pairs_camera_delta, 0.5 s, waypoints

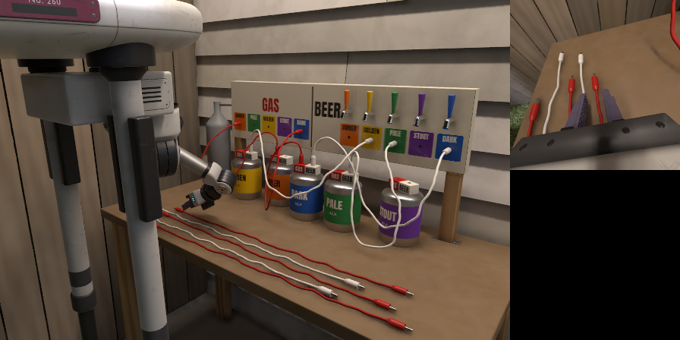R -238 127 1409, -64 39 66, 64 -21 74, 28. Base. Camera 539, -1 -96 -27

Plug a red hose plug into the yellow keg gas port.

position x=-37 y=+16 z=+37 rotation rx=+0.0 ry=+0.6 rz=+0.2 | base forward=+0 left=+0 turn_left=+0.0
